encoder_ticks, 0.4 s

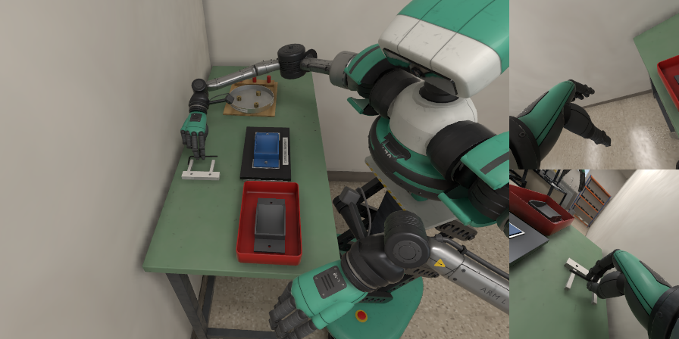R joints 82 64 -81 69 148 -65 -87, 575 -304 46, 14 39 -91, 29 86 41, 2, tips 15 38 125, 24 54 126, 6 56 126, -10 42 59, -22 41 53. L joints 98 83 -72 129 74 -77 46, 464 279 169, 0 0 -100, -100 1 0, 96, tips 15 10 124, 21 -102 125, 4 -104 125, -12 -104 121, -28 -102 104. Torso joints 212. Base. Camera 594 440 695, -18 -68 -71, -96 28 -2
2980,2774,1126,2828,3732,1310,1054,2,15,38,125,24,54,126,6,56,126,-10,42,59,-22,41,53,3158,2992,1233,3515,2885,1171,2576,96,15,10,124,21,-102,125,4,-104,125,-12,-104,121,-28,-102,104,212,0,0,2048

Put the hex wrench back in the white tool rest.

2977,2770,1127,2823,3732,1311,1052,0,15,44,123,23,51,125,7,52,125,-10,42,59,-21,41,53,3158,2992,1233,3515,2884,1171,2576,96,15,11,124,21,-103,126,4,-103,126,-12,-104,121,-28,-103,103,212,0,0,2048
